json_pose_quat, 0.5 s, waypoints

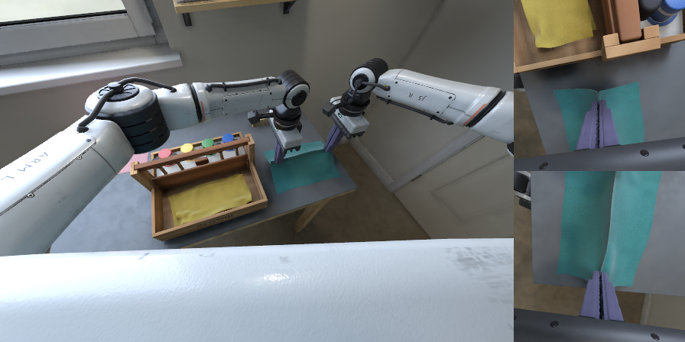R 527 -275 62, 0 0 -100, 97 24 0, 2. L 481 -89 62, 0 0 -100, 97 24 0, 2. Base. Head -2 58. Camera 139 -2 542, 53 -2 -85, -3 -100 0
{"right": {"position": [0.527, -0.275, 0.062], "rotation": [0.003, 0.618, 0.786, 0.000], "gripper": 0.002}, "left": {"position": [0.481, -0.089, 0.062], "rotation": [0.002, 0.616, 0.788, -0.001], "gripper": 0.002}, "base": [0.000, 0.000, 0.000], "head": [-0.035, 1.014]}

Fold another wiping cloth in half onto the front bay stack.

{"right": {"position": [0.525, -0.275, 0.116], "rotation": [0.002, 0.618, 0.786, -0.001], "gripper": 0.004}, "left": {"position": [0.480, -0.089, 0.116], "rotation": [0.000, 0.615, 0.788, -0.001], "gripper": 0.004}}
